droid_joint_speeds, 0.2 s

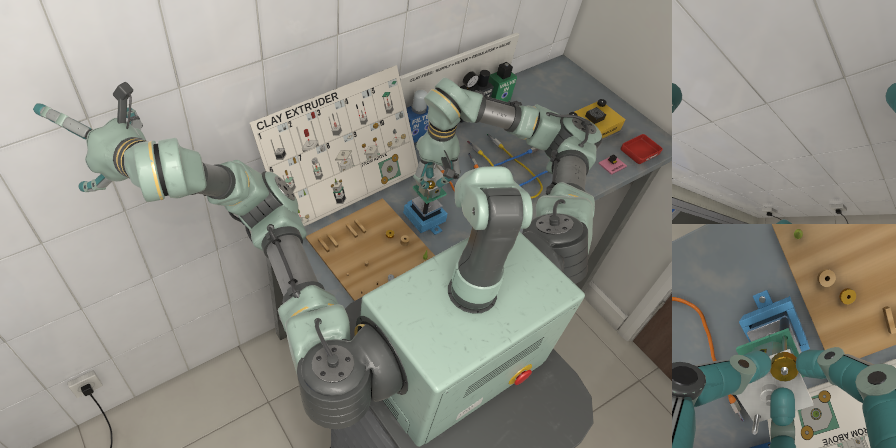R joints 67 57 -59 115 -146 133 149, 437 -311 180, 0 0 -100, 82 58 0, 22, tips 0 -19 146, 16 9 147, -18 9 146. L joints 83 -16 34 120 22 -144 102, 572 355 542, 91 24 -35, 25 -97 -2, 142, tips 0 82 147, 71 -41 147, -71 -41 147. Torso joints 448. Base. Camera -254 419 1236, 52 -35 -78, -54 -84 1

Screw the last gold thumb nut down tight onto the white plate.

[0.38, -0.12, -0.27, 0.00, 0.19, 0.01, -0.86, 0.77, 0.000, -0.017, 0.005, 0.013, 0.007, 0.000, -0.010, 0.008, 0.000, 0.00, 0.00, 0.00, 0.00, 0.00, 0.00, 0.00, 0.00, 0.000, 0.000, 0.000, 0.000, 0.000, 0.000, 0.000, 0.000, 0.000, 0.000, 0.000, 0.000, 0.00]
